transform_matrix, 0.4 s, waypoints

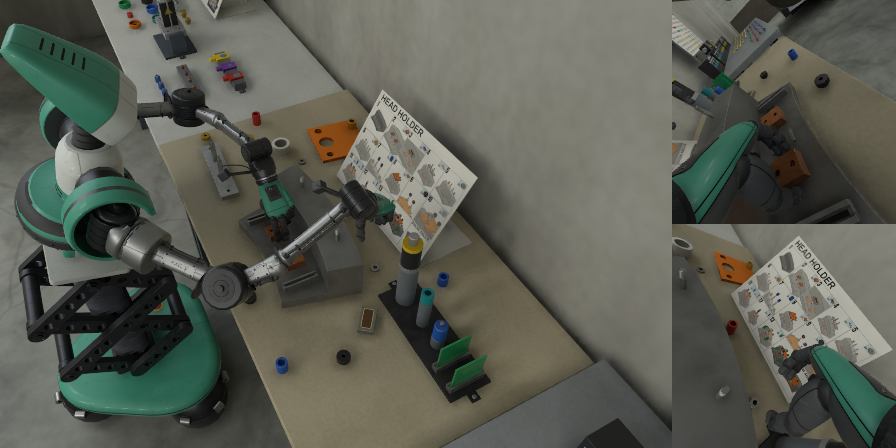R 631 -402 167, -1 0 -100, 82 57 -1, 52, tips 15 13 124, 23 81 125, 7 81 125, -10 41 66, -21 39 59. L 458 -205 52, 1 0 -100, -3 100 -1, 52, tips 15 -13 125, 24 -80 126, 7 -81 126, -10 -41 60, -22 -40 54. Base. Camera 166 -1176 1168, 30 61 -74, 90 -44 -1
right matrix: -0.574 0.819 -0.008 0.631 0.819 0.574 0.001 -0.402 0.006 -0.006 -1.000 0.167; gripper: 0.052; thumb: 0.015 0.013 0.124; index: 0.023 0.081 0.125; middle: 0.007 0.081 0.125; ring: -0.010 0.041 0.066; little: -0.021 0.039 0.059
left matrix: -0.999 -0.033 0.013 0.458 -0.033 0.999 -0.005 -0.205 -0.013 -0.005 -1.000 0.052; gripper: 0.052; thumb: 0.015 -0.013 0.125; index: 0.024 -0.080 0.126; middle: 0.007 -0.081 0.126; ring: -0.010 -0.041 0.060; little: -0.022 -0.040 0.054
base: 0.000 0.000 0.000

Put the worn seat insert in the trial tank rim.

right matrix: -0.499 0.866 -0.009 0.613 0.867 0.499 0.002 -0.406 0.006 -0.007 -1.000 0.167; gripper: 0.060; thumb: 0.015 0.009 0.124; index: 0.023 0.085 0.125; middle: 0.007 0.085 0.125
left matrix: -0.999 -0.033 0.013 0.458 -0.033 0.999 -0.005 -0.205 -0.013 -0.005 -1.000 0.063; gripper: 0.053; index: 0.024 -0.081 0.126; ring: -0.010 -0.040 0.065; little: -0.021 -0.039 0.059
